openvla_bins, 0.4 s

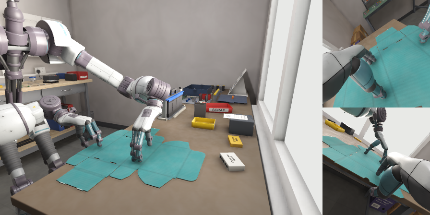R -293 159 779, 40 91 6, 83 -33 -45, 31, tips 21 23 153, 22 93 154, 8 54 93. L -71 164 719, 0 97 24, 32 -23 92, 109, tips 21 7 153, 30 -123 155, 6 -121 154. Base. Camera 364, 0 -97 -26

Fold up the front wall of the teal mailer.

138 121 122 129 127 131 74 128 126 128 128 130 128 128 128 128 128 128 128 128 128 128 239 128 128 128 128 128 128 128 126 128 128 128 128
